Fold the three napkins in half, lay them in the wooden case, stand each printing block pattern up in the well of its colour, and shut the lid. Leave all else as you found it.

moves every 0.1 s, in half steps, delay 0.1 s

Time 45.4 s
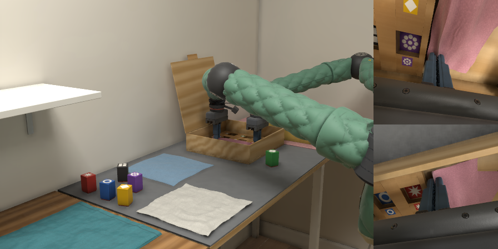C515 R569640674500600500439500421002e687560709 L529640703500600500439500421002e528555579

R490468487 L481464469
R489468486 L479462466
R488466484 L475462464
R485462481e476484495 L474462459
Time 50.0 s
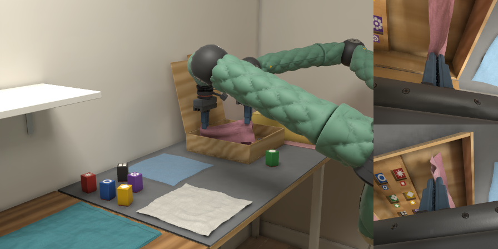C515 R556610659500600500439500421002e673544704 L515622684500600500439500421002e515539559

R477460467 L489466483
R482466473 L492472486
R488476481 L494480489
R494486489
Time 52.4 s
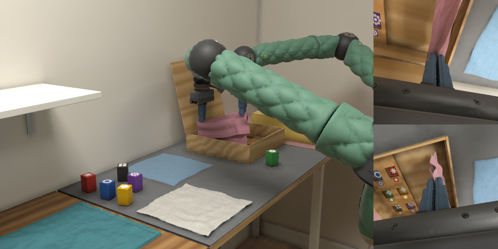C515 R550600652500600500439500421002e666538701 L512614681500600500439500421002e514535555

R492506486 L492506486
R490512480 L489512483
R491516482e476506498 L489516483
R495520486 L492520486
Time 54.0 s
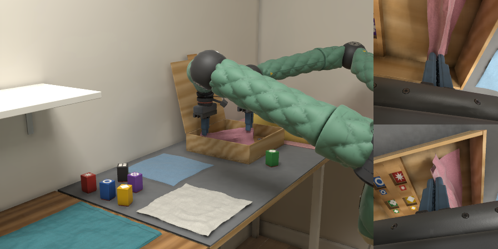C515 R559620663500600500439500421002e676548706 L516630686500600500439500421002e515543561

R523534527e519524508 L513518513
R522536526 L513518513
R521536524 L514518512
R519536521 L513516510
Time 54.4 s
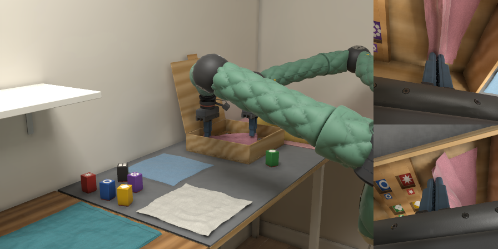C515 R564629670500600500439500421002e683554708 L519635690500600500439500421002e517547566

R516534518 L509516508
R513532513 L506514508
R510528510 L506514505
R508526507 L506512505
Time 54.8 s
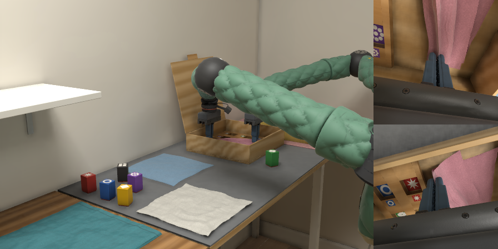C515 R567635673500600500439500421002e686557709 L520638692500600500439500421002e518549568

R506524505e494512502 L505510504
R505520504 L504506502
R503512500 L504504499e511520521
R502504499
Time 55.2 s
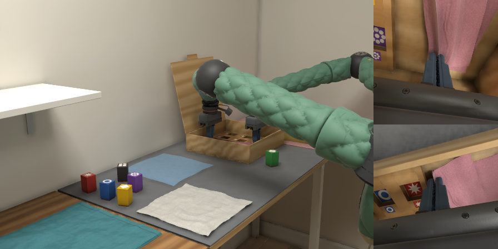C515 R568640675500600500439500421002e687559709 L521640693500600500439500421002e519551569

L502504499
hold
hold
R499498496500500500504 L499504496500500500510
R499498496500500500506 L500506497500500500506
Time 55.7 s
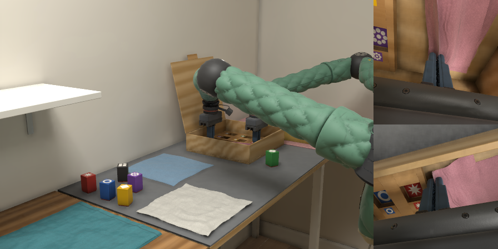C515 R568641675500600500439500421002e687560709 L522640693500600500439500421002e520551570

R499500496
R498500497500500500505 L502508499500500500504
R498502494 L503508500
R497502492500500500505 L503510500500500500511
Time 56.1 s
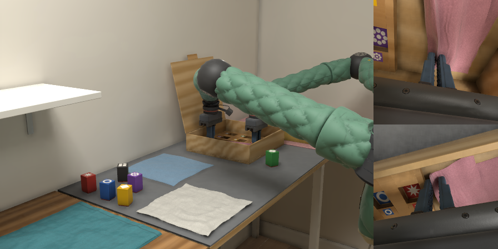C515 R568642675500600500439500421012e686560709 L522641694500600500439500421006e520551570

R497502492 L503512500
R497498492500500500505 L504504502500498500505
R498496491 L506496501
R498496491503500500505 L506496501502500499505
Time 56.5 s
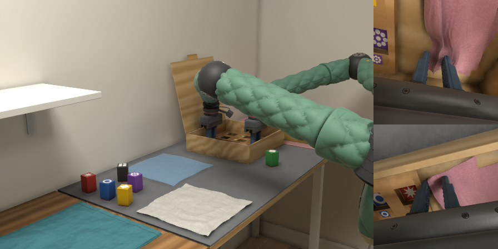C515 R567643674500600500439500421022e685560709 L522643695500600500439500421022e521552572

R498496491 L504496502
R497496492500500500505 L504498502500500500505
R498498494 L504498502
R500498493500500500505 L504498502500500500504
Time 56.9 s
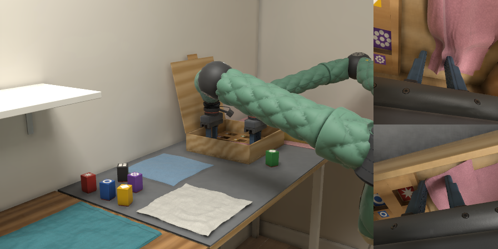C515 R566643672500600500439500421032e684560709 L523643695500600500439500421032e521553572

R498496491 L504496502
R497496492500500500503 L504496502501500502503
R497498492
L503498500
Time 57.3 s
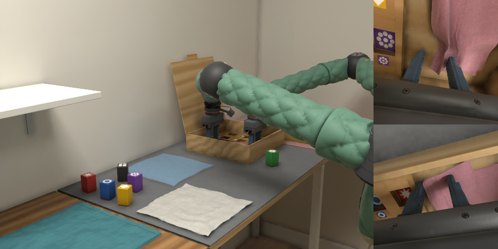C515 R566643671500600500439500421040e683560709 L524643697500600500439500421040e522553573

R501496494
hold
R500496497
hold
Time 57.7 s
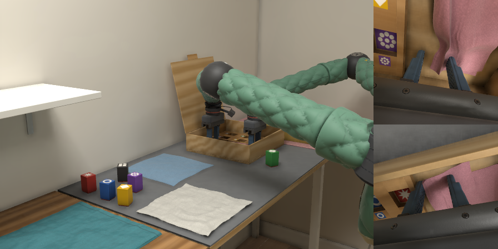C515 R566643671500600500439500421040e683560709 L524643697499600500439500421040e522553574

R500496497 L500494497
R500488497 L500486497
R499476498 L500476497
R499466498 L499468496
R499464498 L498464494
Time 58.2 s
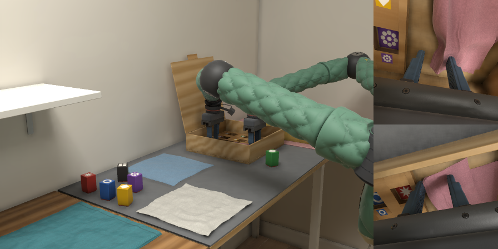C515 R565640671500600500439500421040e683559709 L524640697500600500439500421039e522552573

R493464498500498500500e488488497 L496464488
R488466494500496500500 L492468483500498500500
R480464490500494500500 L489472476500494500500
R475464487500494500500 L488474471500492500500
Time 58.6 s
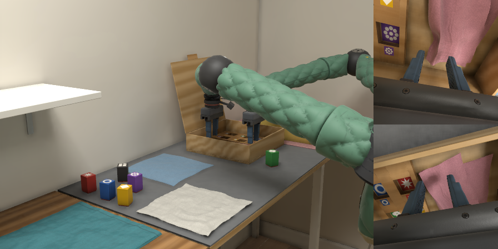C515 R563632670500600500441500419040e682555708 L523633694500600500441500419039e521547570

R471464485500492500500 L486472468500492500500e492492486
R472470483502492499500 L486474468500494500500e493494488
R476476485502494499500 L487480473500494500500e493500490
R481480489500496500500 L489484476500494500500e494506495
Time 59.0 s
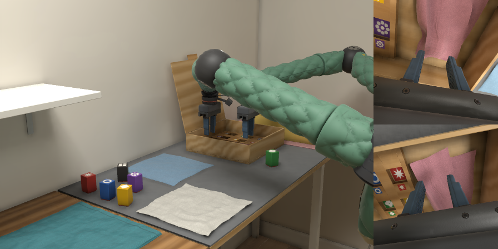C515 R558627668500600500445500417040e677553707 L520629689499600500444500417039e519543565

R490488493 L495490486e498512504
Le501520512
hold
hold
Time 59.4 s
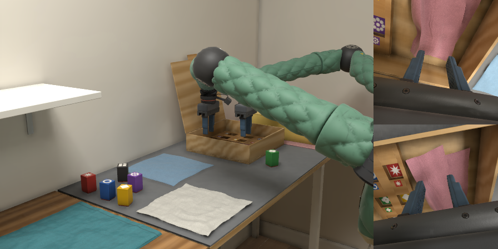C515 R556625667500600500446500416040e674552706 L519628687499600500446500416039e517541563

R507510492501494502500 L497506492
R513522487501490502500 L494518489502498499500
R519536485500488500500 L492530486
R520538487500486500500e498522504 L492532486500498500500
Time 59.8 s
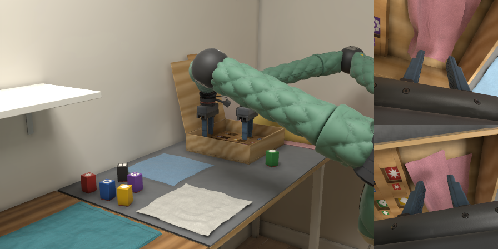C515 R558629666500600500450500413040e675553707 L518631686500600500447500415039e516542562

R517538487500488500500e498520504 L493532488
R514532489500492500500e495520504 L496526491
R508526494 L497520492
R504522495500498500500 L499518496
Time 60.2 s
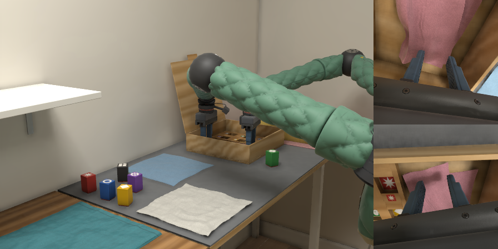C515 R561638664500600500456500410040e676557708 L516638684500600500447500415039e514546561

R502516496 L500514497e505524519
R500514497 L502512499e507522520
R500512497 L503510498
R500512497 L502508496
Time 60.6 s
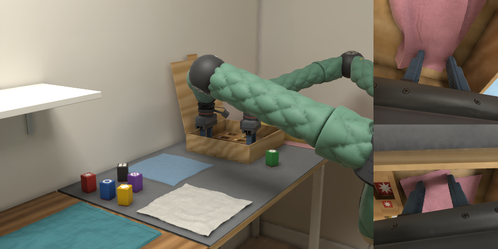C515 R561641664500600500457500410040e676558708 L516641684500600500447500415039e514547562

R500506497 L499504496
R500502497 L500502497
hold
R502498499
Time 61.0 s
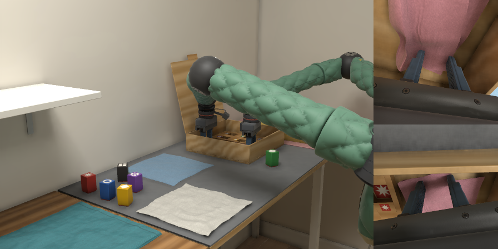C515 R561643664500600500457500410040e676559708 L517643684500600500447500415039e514548562

hold
hold
R501498494500500500496 L499498496500500500496
R500498493500500500490 L497498492500500500490
R498498491 L497498492
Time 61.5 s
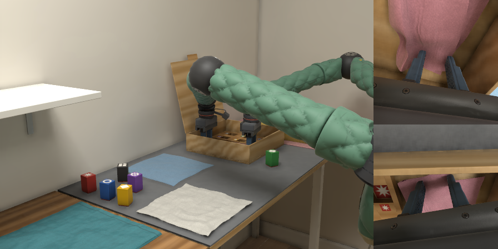C515 R561643663500600500457500410034e676559708 L516643684500600500447500415030e514548562

R497498492500500500496 L497498492500500500496
R497498492 L497498492
R497498492500500500495 L497498492500500500495
R498498491 L498498491
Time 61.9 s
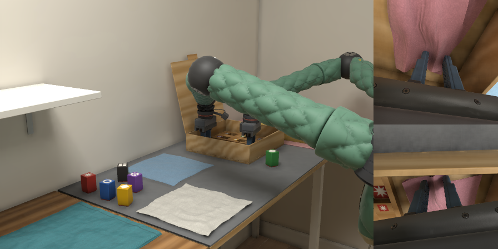C515 R561643662500600500457500410021e675559708 L516643683500600500447500415021e513548561

R498498491500500500495 L498498491500498500495
R498498491 L497498492
R497498492500500500494 L497498492500500500495
R497498492 L496498491
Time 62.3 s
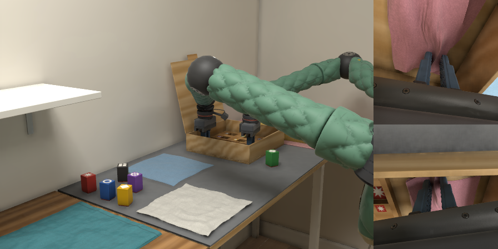C515 R560643661500600500457500410010e674559708 L515643682500600500448500415011e513548560

R498498491500500500495 L496498491500500500494
R497498490500500500495 L496498491500500500494
R497498490 L497498492
L498498494
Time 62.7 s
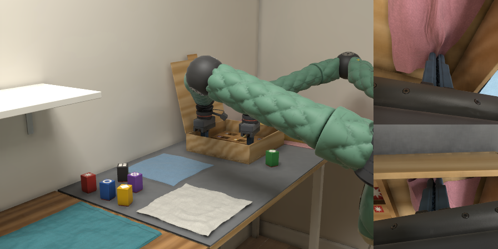C515 R559643660500600500457500410002e672559708 L514643680500600500448500415002e512547559

R499498496 L498498494
hold
hold
hold
R499490496 L502490499
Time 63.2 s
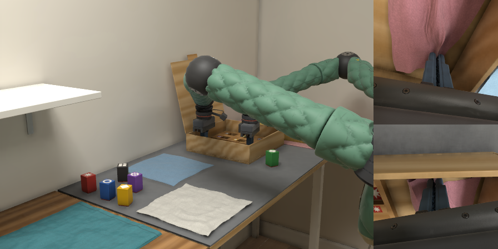C515 R559643659500600500457500410002e672559708 L514643680500600500448500415002e511547558

R499480496500502500500 L502482499
R498470494e493490498 L502470499
R498462494500504500500e492484496 L502462499500502500500
R498458494 L503456500
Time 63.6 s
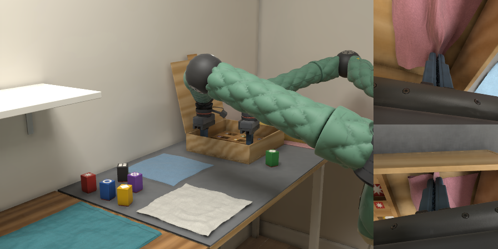C515 R559639659500600500456500410002e672557708 L514639680500600500448500415002e512546558

R498454494502504499500 L503456500500502500500
R497452492502506499500 L501452502500502500500
R496448491500506500500 L501448502500504500500e513494510
R496440491500506500500 L500438503e514490512
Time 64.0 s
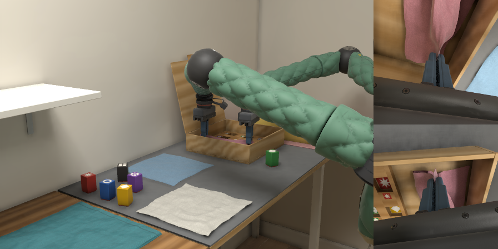C515 R558630658500600500453500412002e672553707 L514630681500600500446500416002e513542557

R494432492501506502500 L501432502501504502500e513490510
R493426490500508500500 L501426502500504500500e513492510
R493424490500508500500 L500424503500504500500e514492512
R493420490500508500500 L498420504500504500500e517490515
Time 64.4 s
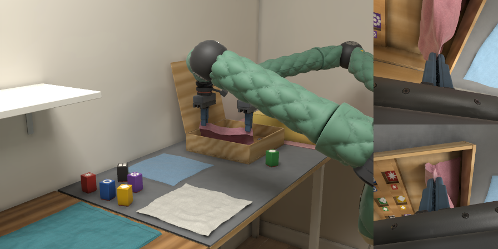C515 R557616657500600500448500415002e672548705 L515616682500600500444500417002e515536556

R493424490500508500500 L500422503500504500500e518490514
R493426490500508500500 L502426503500504500500e517496515
R493426490500508500500 L500426503500504500500e517496515
R493436490500508500500 L498434501500504500500e516498518
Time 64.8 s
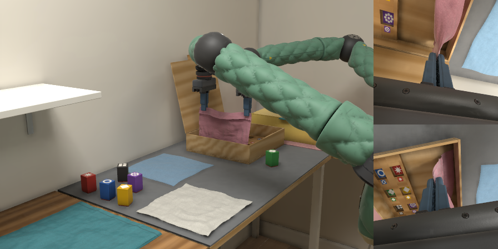C515 R555600655500600500443500418002e672541703 L514601683500600500441500419002e518530556

R493440490500508500500 L498438501e516498518
R495450494 L500452500500502500500e515502519
R496462495502504499500 L500462500
R499478496 L502478499500502500500
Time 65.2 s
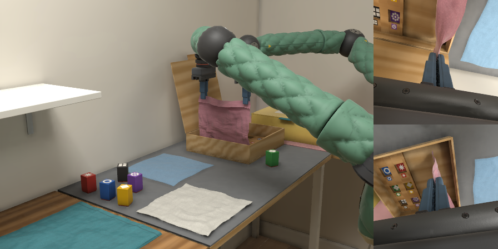C515 R554589654500600500440500420002e671535700 L514589684500600500440500420002e520526556

hold
hold
R500498497
hold
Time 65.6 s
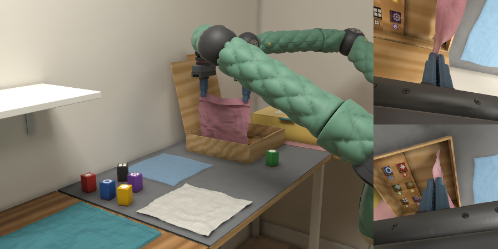C515 R554588654500600500439500421002e671534700 L514588684500600500439500421002e521526557

hold
hold
hold
hold
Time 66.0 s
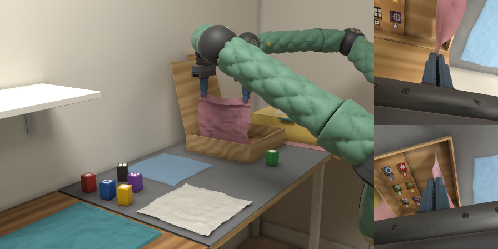C515 R554588654500600500439500421002e671534700 L514588684500600500439500421002e521526557

hold
hold
hold
hold
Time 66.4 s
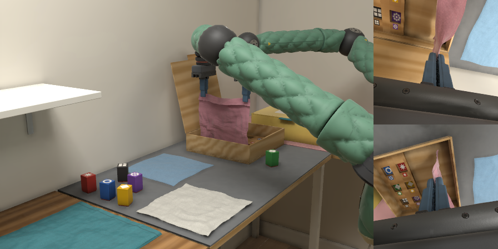C515 R554588654500600500439500421002e671534700 L514588684500600500439500421002e521526557

hold
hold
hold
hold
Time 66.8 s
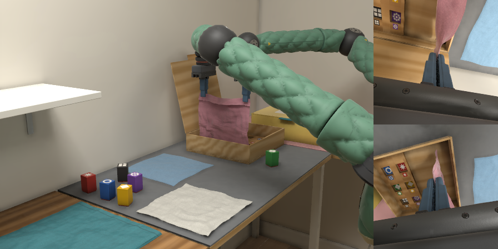C515 R554588654500600500439500421002e671534700 L514588684500600500439500421002e521526557

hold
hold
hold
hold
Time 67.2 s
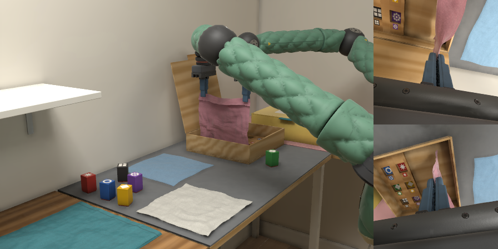C515 R554588654500600500439500421002e671534700 L514588684500600500439500421002e521526557

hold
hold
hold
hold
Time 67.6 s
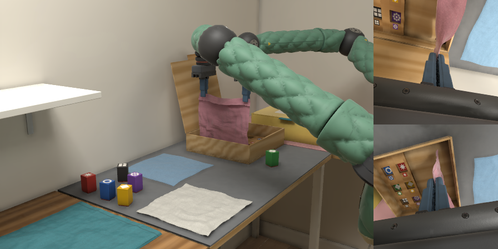C515 R554588654500600500439500421002e671534700 L514588684500600500439500421002e521526557

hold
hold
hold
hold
